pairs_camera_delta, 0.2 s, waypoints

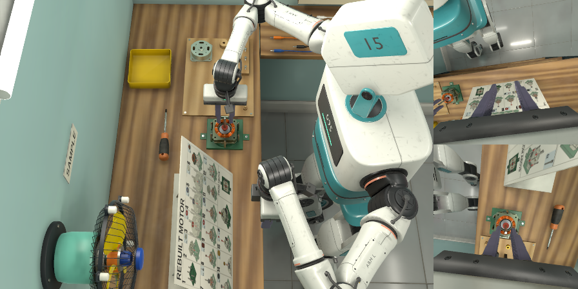R 26 -83 1693, 1 46 89, -100 -2 2, 27. L 127 179 1366, 0 46 89, -2 89 -46, 51. Base. Camera 1578, -1 -46 -89

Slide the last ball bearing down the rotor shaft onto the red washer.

R: position x=+0 y=-26 z=-12 rotation rx=+0.0 ry=+0.1 rz=+0.0 grip=+6 | L: position x=+0 y=+0 z=+0 | base forward=+0 left=+0 turn_left=+0.0
